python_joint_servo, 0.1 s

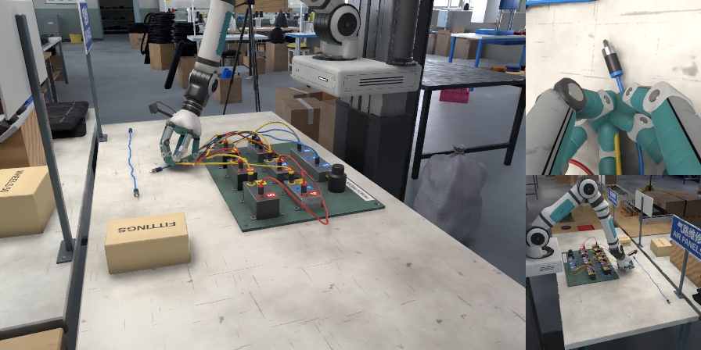R joints -3 45 117 126 25 25, 621 112 25, 50 36 -79, -65 -45 -61, 5, tips 0 -4 142, 7 3 142, -2 7 141, -14 13 135, -8 1 143. Torso joints 728. Base. Camera 738 1217 437, -31 -87 -39, -94 34 0
arm.servo_j([-0.045, 0.791, 2.042, 2.199, 0.434, 0.438])
arm.gripper.move(0.005)
arm.move_thumb(0.000, -0.004, 0.142)
arm.move_index(0.007, 0.003, 0.142)
arm.move_middle(-0.002, 0.007, 0.141)
arm.move_ring(-0.014, 0.013, 0.135)
arm.move_little(-0.008, 0.001, 0.143)
torso.move(0.728)
base.move(0.000, 0.000, 0.000)

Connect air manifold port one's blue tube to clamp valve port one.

arm.servo_j([-0.043, 0.788, 2.036, 2.229, 0.460, 0.395])
arm.gripper.move(0.015)
arm.move_thumb(0.000, 0.005, 0.132)
arm.move_index(-0.010, 0.003, 0.123)
arm.move_middle(-0.006, -0.008, 0.123)
arm.move_ring(-0.008, 0.011, 0.132)
arm.move_little(0.010, 0.003, 0.122)
